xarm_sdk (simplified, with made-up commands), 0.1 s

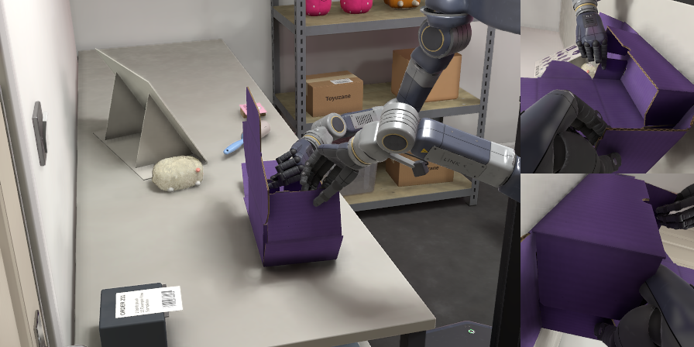R 584 -106 80, 93 -1 -37, 8 98 18, 0, tips 15 40 123, 17 51 125, 7 45 63, -10 43 56, -22 42 51. L 579 172 173, 61 -9 -79, 17 98 2, 2, tips 14 -36 124, 20 -52 124, 4 -54 125, -13 -55 123, -27 -51 110. Base. Camera 1058 1324 792, -27 -87 -41, -95 31 -3
right.set_servo_cartesian([584.3, -105.6, 79.7, 154.0, 65.8, 151.3])
right.set_gripper_position(0)
right.move_thumb(15.1, 39.7, 123.5)
right.move_index(16.8, 50.8, 124.6)
right.move_middle(6.6, 44.8, 62.7)
right.move_ring(-9.9, 43.3, 55.8)
right.move_little(-21.7, 41.8, 50.6)
left.set_servo_cartesian([578.7, 172.3, 172.9, 178.6, 37.8, 169.2])
left.set_gripper_position(19)
left.move_thumb(14.0, -35.8, 124.4)
left.move_index(20.3, -52.3, 124.2)
left.move_middle(3.8, -53.6, 125.1)
left.move_ring(-13.1, -54.6, 122.9)
left.move_little(-27.2, -51.5, 109.5)
base.move(0.0, 0.0, 0.0)

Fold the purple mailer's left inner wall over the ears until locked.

right.set_servo_cartesian([584.8, -102.7, 73.0, 153.8, 67.2, 151.4])
right.move_thumb(25.4, 70.1, 108.2)
right.move_index(23.8, 20.5, 106.3)
right.move_middle(6.6, 44.8, 62.6)
right.move_ring(-10.0, 43.5, 55.7)
right.move_little(-21.4, 41.8, 50.6)
left.set_servo_cartesian([579.6, 172.4, 172.5, 178.7, 37.8, 169.5])
left.set_gripper_position(70)
left.move_thumb(14.0, -32.8, 124.4)
left.move_index(20.3, -56.3, 124.2)
left.move_middle(3.8, -57.6, 125.1)
left.move_ring(-13.1, -58.6, 122.9)
left.move_little(-27.2, -56.5, 109.5)
base.move(0.1, -0.2, 0.0)
